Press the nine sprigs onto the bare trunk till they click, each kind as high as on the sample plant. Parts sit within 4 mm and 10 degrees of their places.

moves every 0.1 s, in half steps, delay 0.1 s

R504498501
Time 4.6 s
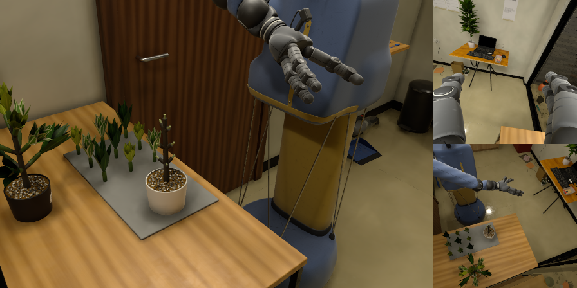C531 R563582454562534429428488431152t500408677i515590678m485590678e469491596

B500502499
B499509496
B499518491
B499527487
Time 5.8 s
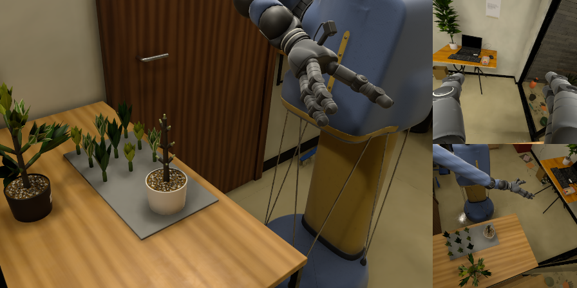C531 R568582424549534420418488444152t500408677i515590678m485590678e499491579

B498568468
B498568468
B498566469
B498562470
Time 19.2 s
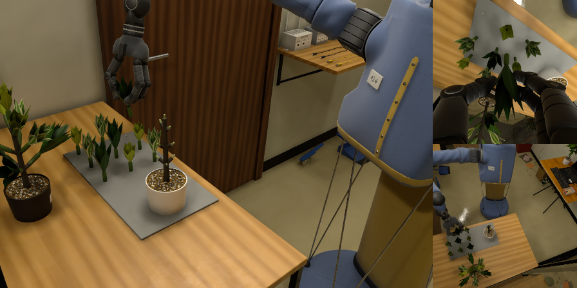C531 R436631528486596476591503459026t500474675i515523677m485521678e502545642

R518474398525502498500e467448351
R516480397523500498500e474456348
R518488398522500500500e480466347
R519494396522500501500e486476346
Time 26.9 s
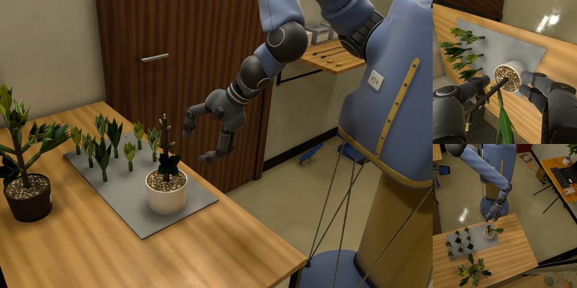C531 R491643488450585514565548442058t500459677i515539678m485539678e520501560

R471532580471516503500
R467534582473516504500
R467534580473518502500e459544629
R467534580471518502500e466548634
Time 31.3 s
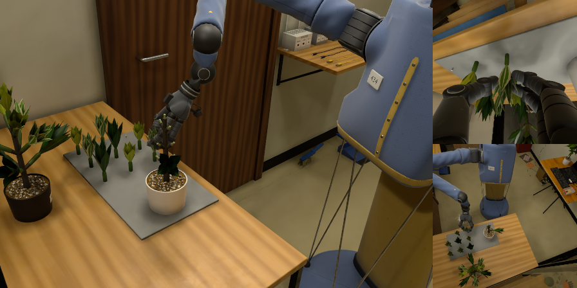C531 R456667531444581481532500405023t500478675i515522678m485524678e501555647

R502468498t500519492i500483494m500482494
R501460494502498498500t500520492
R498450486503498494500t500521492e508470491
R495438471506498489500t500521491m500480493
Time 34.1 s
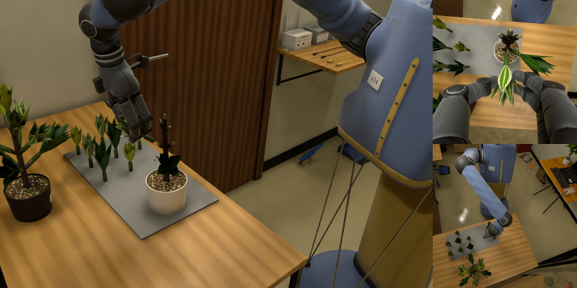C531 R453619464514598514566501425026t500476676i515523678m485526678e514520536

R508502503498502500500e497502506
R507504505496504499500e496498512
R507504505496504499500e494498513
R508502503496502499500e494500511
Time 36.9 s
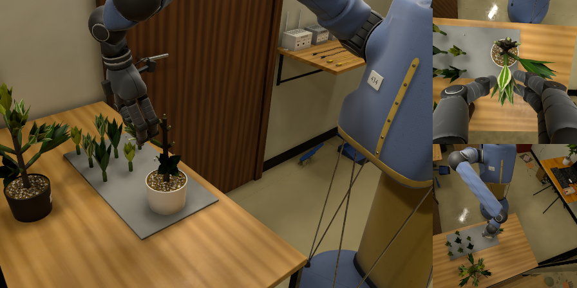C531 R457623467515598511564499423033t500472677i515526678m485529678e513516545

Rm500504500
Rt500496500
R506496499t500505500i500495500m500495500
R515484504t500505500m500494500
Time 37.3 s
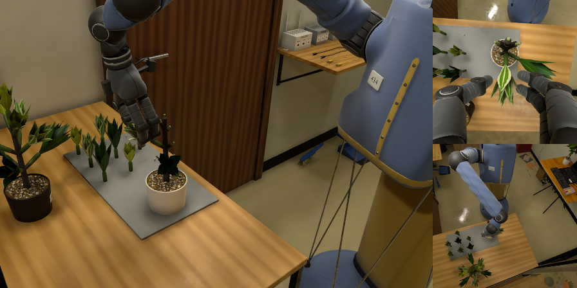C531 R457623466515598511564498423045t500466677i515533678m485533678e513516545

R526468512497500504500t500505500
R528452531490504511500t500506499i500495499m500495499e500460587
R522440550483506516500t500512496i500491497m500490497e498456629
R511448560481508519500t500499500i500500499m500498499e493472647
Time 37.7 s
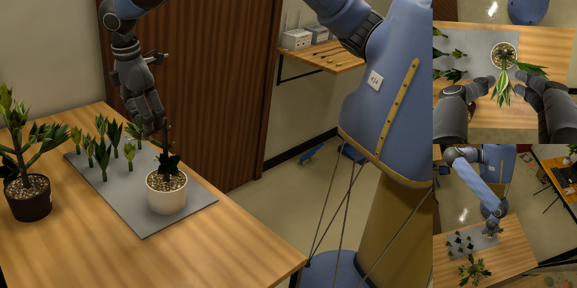C531 R461616471510599506562499422032t500473676i515527678m485528678e514507564

R498464562478510521500t500496502i500503501e491490646
R492484564478510521500t500494502m500504501
R491502567478510523500i500502501
R493528568480510525500
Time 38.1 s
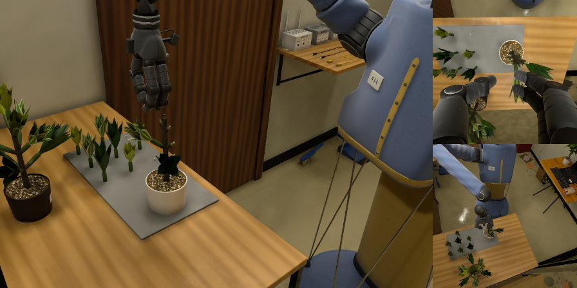C531 R460610485493599490557496418033t500471677i515527678m485527678e513507597

R496550566481510527500e490538626
R499564559483510528500e491542606
R500574553486510526500e488550589
R498584548486510526500e479564578
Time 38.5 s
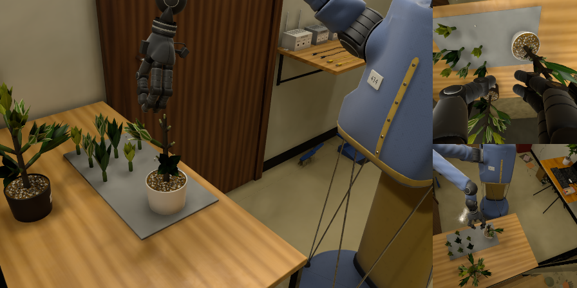C531 R458622499472593478552496415034t500471677i515527678m485527678e511515621

R497586544488510526500e468584572
R497584542490508527500e463604567
R496584538489508529500
R494586536489510529500
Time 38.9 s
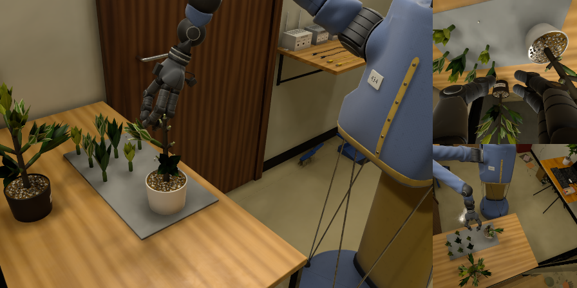C531 R456642509452584473546497411034t500471677i515527678m485527678e504534634

R495586534489510529500
R493586531489508529500e477580529
R489584529489506529500e479584527
R490576527490506527500e482584525
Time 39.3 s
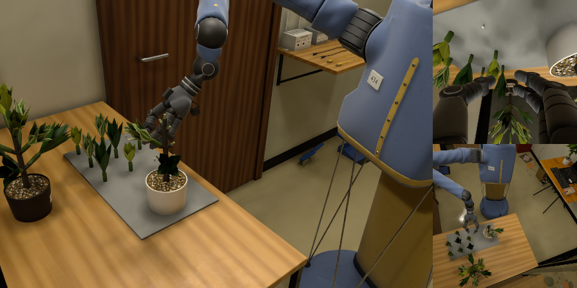C531 R453660516434569470540499409034t500471677i515527678m485527678e499550639

R491564521492506523500
R490544513493504517500
R491530507496502512500e497566532
R494516501497502508500e502546527
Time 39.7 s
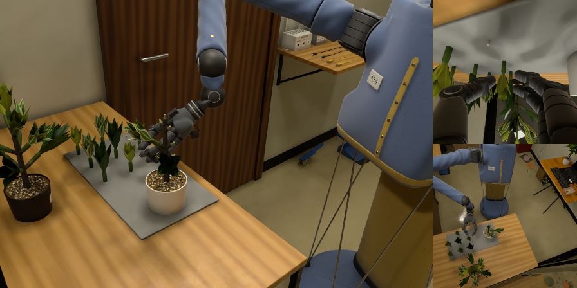C531 R450674521423556470537500407034t500471677i515527678m485527678e497564643

Re502524514
hold
hold
R500496498
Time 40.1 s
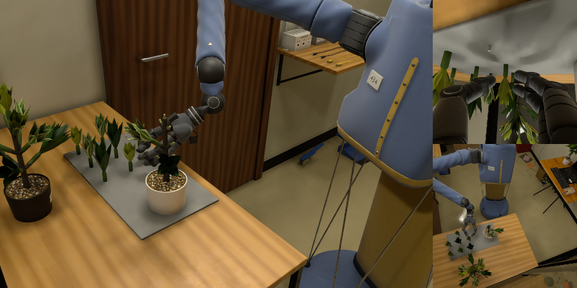C531 R449675521422555470536499407034t500471677i515527678m485527678e496567644

R492502497e502518512
R485508492e500534514
R480510489502498500500e499544516
R475510490t500504500i500496500m500497500e501544518
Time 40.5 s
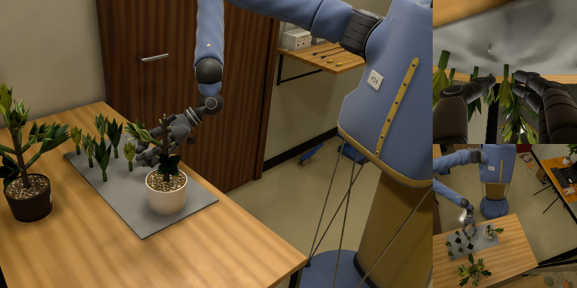C531 R447676520422555470536500407034t500471677i515527678m485527678e496572645

R475510490t500505500i500495500m500496500e502536514
R480510489t500505500i500495500m500496500e498520502
R485510492t500505500i500495500m500496500
R489506492m500496500
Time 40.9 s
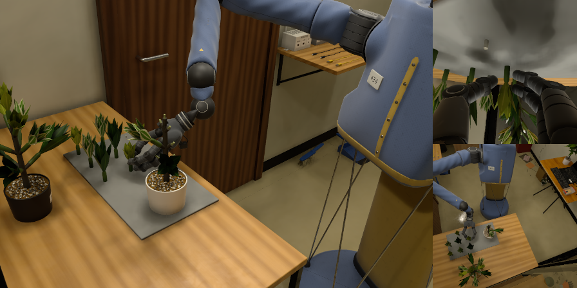C531 R441680518422555470537500407025t500476676i515523678m485524678e495577645

R495502495m500499500
Rt500507498i500495498m500495499
Rt500502500i500499500m500499500
Rt500505498i500496499m500496499
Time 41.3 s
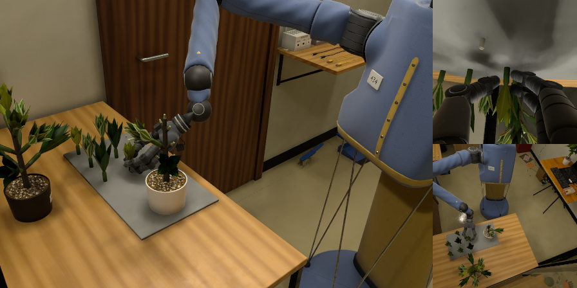C531 R439680517422555469537500407015t500482676i515518677m485520677e495577645

Rt500503501i500497501m500497501
Ri500496501
Ri500502501m500497501
Rt500504501i500502500m500495500
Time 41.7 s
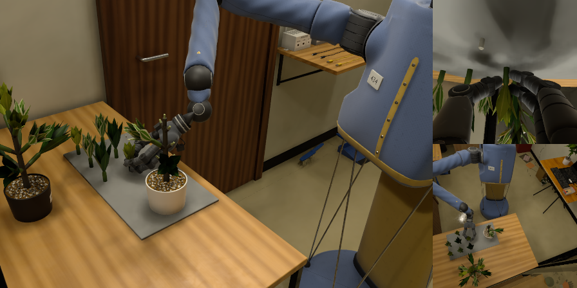C531 R439680517422555469537500407010t500485677i515517679m485517678e495577645

Rt500499500m500494500
Rt500501499i500498499m500498499
Rt500507497i500493498m500496498
Rt500513495i500489497m500494497
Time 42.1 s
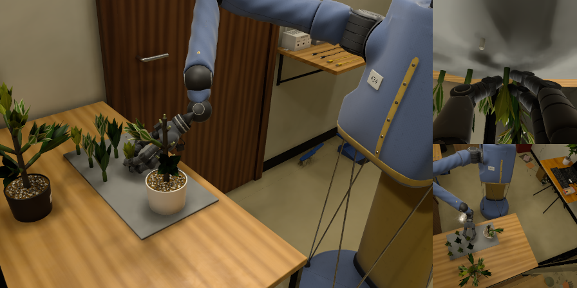C531 R439681517422555469537500407007t500486676i515517678m485513678e495577645

Rt500515494i500488496m500491496
Rt500512494
Rt500512495i500488496
Ri500487495
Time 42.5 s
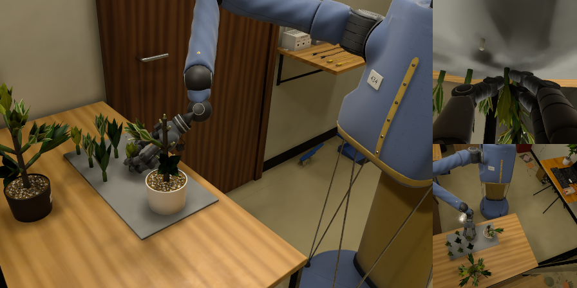C531 R439681517422555469537500407003t500489675i515516678m485511677e495577645

hold
hold
hold
hold
R500496498
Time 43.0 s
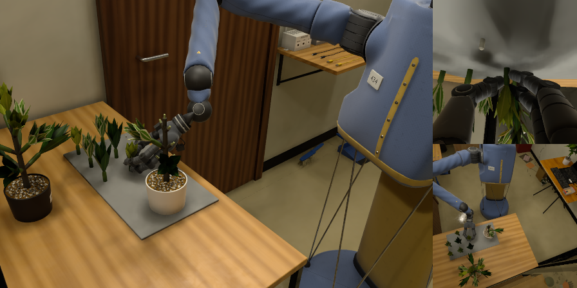C531 R439681517422555469537500407003t500488676i515516678m485511677e495577645

hold
hold
R500488498
R500478498
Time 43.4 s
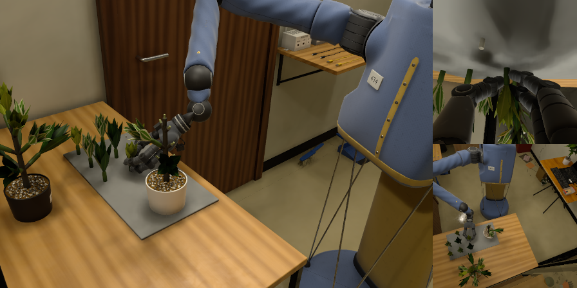C531 R439680517423555469537500407003t500488676i515516678m485511677e495577645

R502470498
R502464498
R509452493504496501500m500495499e506472503
R520438489508492499500e506460499
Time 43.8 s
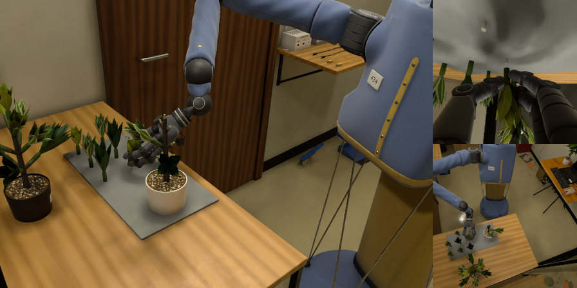C531 R440673517423555469538501408002t500489676i515516678m485510676e496573645

R533426481514486498500e507446493
R547420473519480497500e509438491
R552420466521476497500e509434483
R556426464523474498500e509434479
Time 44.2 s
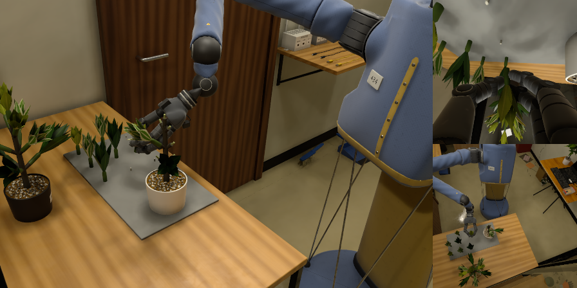C531 R449656511428560465551511415001t500489676i515516678m485510677e498559643

R558428465525474498500e510434477
R560430465523474498500e512436476
R561434463523474498500e513436472
R563436461523474496500i500486494e513438468
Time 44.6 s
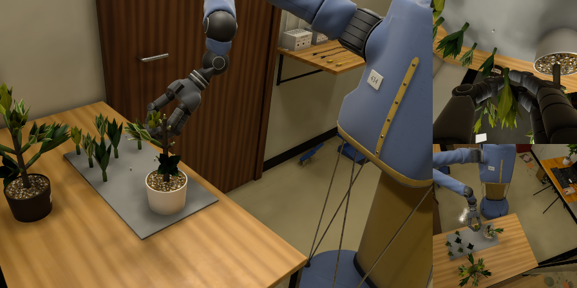C531 R461642504436567462567524430001t500489676i515516678m485510677e500544637

R563438459523474496500e514440466
R563440457523472498500t500511495i500485495e514442462
R562444455525472498500e513444459
R558448453523472498500e513448454
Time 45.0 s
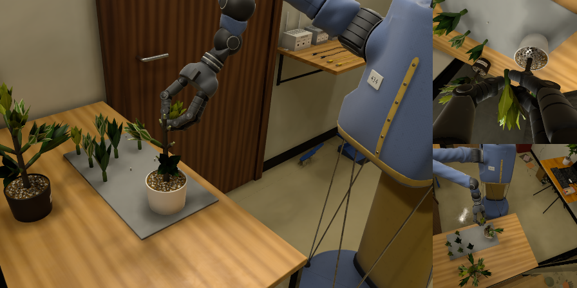C531 R476628494447576463581534453000t500490675i515515678m485508677e504530627

R551452447523472498500
R539452445522472500500t500510496i500487495m500499500
R526458441522472500500t500511495i500486494m500498499
R514462439522472500500t500507496i500488495m500501500e507468442
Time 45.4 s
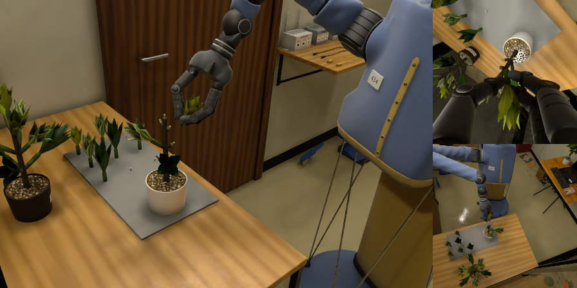C531 R483620484454582465588539475000t500490676i515515678m485509677e506519614

R500466439522472500500e507472440
R493468442520474499500t500508496e503480444
R487478451516478501500m500498500e500488451
R485486465514482500500t500510496i500487495m500497499
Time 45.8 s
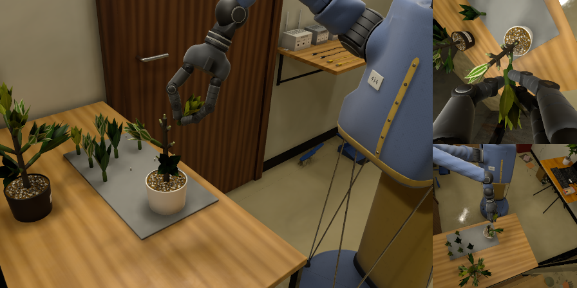C531 R482614472461587470591541499001t500489675i515515678m485510677e508513601

R489494480510486500500t500508497i500489496m500499500
R493498491506490501500
R496500497
hold
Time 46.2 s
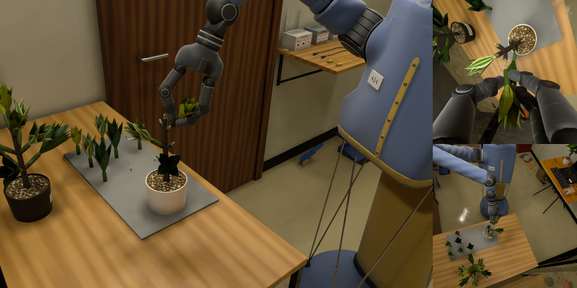C531 R479614469463589472591541508001t500489676i515515678m485510677e508513597

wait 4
R504498499
hold
hold
R502498498502500500500
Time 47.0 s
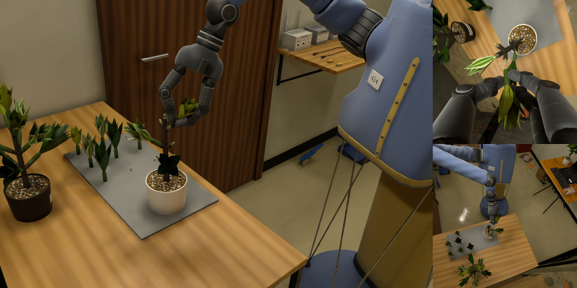C531 R480614469463588472591541508001t500489676i515515678m485510677e508513597

R500500498508504499500
R500502498514508500500
R501502496516510501500i500487495
R500502498516510501500i500488495
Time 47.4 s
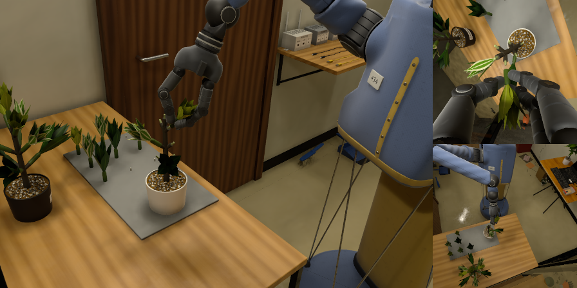C531 R479615469462591481591540507001t500489676i515515678m485510677e509510589

R498502500516510501500
R498502500514508500500
R500502500510506500500e514486464
R500502502506504501500e518482477
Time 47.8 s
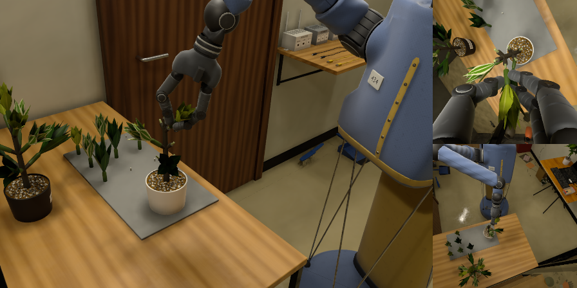C531 R478616470462592493592539505001t500489676i515515678m485510677e512507579

R502500502e514484488
R500502502e509488495
R500502502e504494499
R500502502
